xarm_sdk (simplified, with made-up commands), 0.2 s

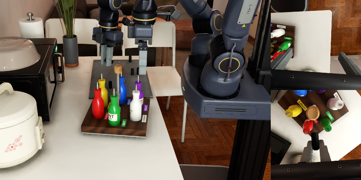R 484 150 1015, 7 8 -99, -78 62 0, 15. L 349 383 1109, 0 0 -100, 0 100 0, 110. Base. Camera 348 1308 1474, 2 -90 -44, -100 -3 2
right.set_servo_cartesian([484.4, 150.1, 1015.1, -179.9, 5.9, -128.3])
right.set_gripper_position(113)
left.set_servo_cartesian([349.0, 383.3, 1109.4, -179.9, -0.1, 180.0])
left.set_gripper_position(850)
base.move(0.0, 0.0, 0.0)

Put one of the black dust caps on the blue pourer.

right.set_servo_cartesian([476.5, 126.7, 1022.3, -180.2, 7.6, -119.4])
right.set_gripper_position(79)
left.set_servo_cartesian([349.1, 383.3, 1109.5, -180.0, -0.1, 180.0])
base.move(-0.1, -0.1, 0.0)
